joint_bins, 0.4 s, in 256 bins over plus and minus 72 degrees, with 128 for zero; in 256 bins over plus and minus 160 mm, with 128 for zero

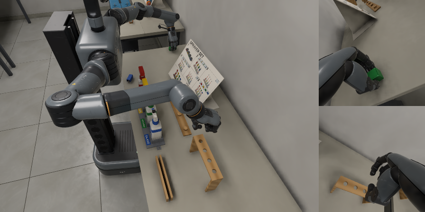R joints 98 128 -98 127 92 -52 20, 471 -469 1085, -1 0 -100, 100 -1 -1, 11, tips 17 27 107, 26 65 109, 6 44 74, -13 40 67. L joints 48 70 -73 40 143 -76 -112, 489 554 782, 0 1 -100, -26 97 1, 23, tips 16 -25 124, 25 -65 125, 6 -65 125, -13 -40 67. Torso joints 646. Base. Camera 256 -876 1720, 6 64 -76, 100 -9 0

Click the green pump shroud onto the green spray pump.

128 128 128 128 128 128 128 30 128 128 128 128 128 128 128 128 128 128 128 128 131 145 128 153 128 133 139 13 130 105 120 127 141 124 128 140 123 128 128 125 128 128 128 128
